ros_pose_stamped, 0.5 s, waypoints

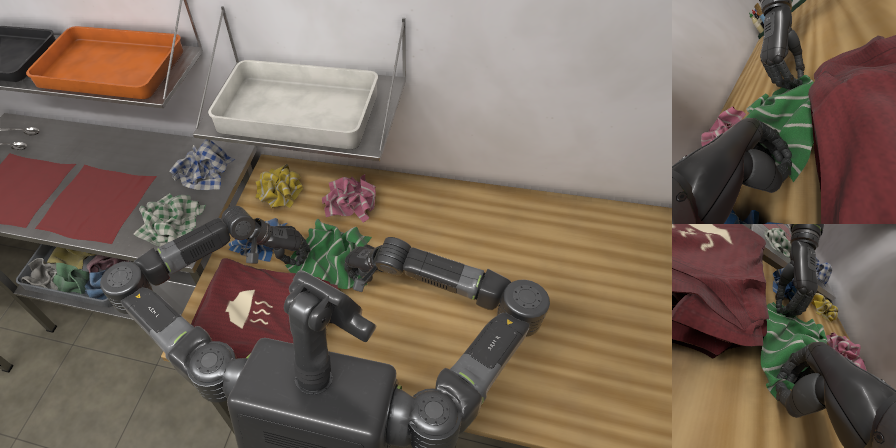R 485 33 13, 1 2 -100, 48 88 2, 2, tips 17 44 119, 21 59 123, 4 64 123, -12 64 122, -28 66 109. L 504 227 13, 1 -3 -100, -46 89 -3, 0, tips 17 -45 119, 21 -58 123, 4 -62 124, -12 -63 122, -28 -65 110. Base. Camera -302 -254 1293, 58 24 -78, 27 -96 -10
right_pose: {position: {x: 0.4853, y: 0.0330, z: 0.0132}, orientation: {x: 0.249, y: 0.969, z: 0.011, w: 0.004}}
right_gripper: {position: 0.0022}
right_thumb: {thumb_x: 0.0167, thumb_y: 0.0443, thumb_z: 0.1189}
right_index: {index_x: 0.0207, index_y: 0.0594, index_z: 0.1228}
right_middle: {middle_x: 0.0039, middle_y: 0.0636, middle_z: 0.1233}
right_ring: {ring_x: -0.0124, ring_y: 0.0642, ring_z: 0.1217}
right_little: {little_x: -0.0279, little_y: 0.0661, little_z: 0.1094}
left_pose: {position: {x: 0.5042, y: 0.2274, z: 0.0133}, orientation: {x: 0.235, y: -0.972, z: 0.014, w: 0.000}}
left_gripper: {position: 0.0000}
left_thumb: {thumb_x: 0.0166, thumb_y: -0.0454, thumb_z: 0.1190}
left_index: {index_x: 0.0210, index_y: -0.0577, index_z: 0.1228}
left_middle: {middle_x: 0.0043, middle_y: -0.0623, middle_z: 0.1236}
left_ring: {ring_x: -0.0123, ring_y: -0.0629, ring_z: 0.1216}
left_little: {little_x: -0.0276, little_y: -0.0649, little_z: 0.1095}
base: {forward: 0.0000, left: 0.0000, turn_left: 0.000}

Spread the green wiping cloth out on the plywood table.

right_pose: {position: {x: 0.4884, y: 0.0385, z: 0.0132}, orientation: {x: 0.249, y: 0.969, z: 0.012, w: 0.004}}
right_gripper: {position: 0.0000}
right_thumb: {thumb_x: 0.0167, thumb_y: 0.0506, thumb_z: 0.1177}
right_index: {index_x: 0.0208, index_y: 0.0531, index_z: 0.1215}
right_middle: {middle_x: 0.0039, middle_y: 0.0573, middle_z: 0.1231}
right_ring: {ring_x: -0.0124, ring_y: 0.0581, ring_z: 0.1218}
right_little: {little_x: -0.0279, little_y: 0.0604, little_z: 0.1094}
left_pose: {position: {x: 0.5070, y: 0.2226, z: 0.0128}, orientation: {x: 0.235, y: -0.972, z: 0.014, w: 0.000}}
left_gripper: {position: 0.0001}
left_thumb: {thumb_x: 0.0173, thumb_y: -0.0522, thumb_z: 0.1176}
left_index: {index_x: 0.0202, index_y: -0.0510, index_z: 0.1216}
left_middle: {middle_x: 0.0043, middle_y: -0.0558, middle_z: 0.1228}
left_ring: {ring_x: -0.0123, ring_y: -0.0563, ring_z: 0.1216}
left_little: {little_x: -0.0276, little_y: -0.0581, little_z: 0.1095}
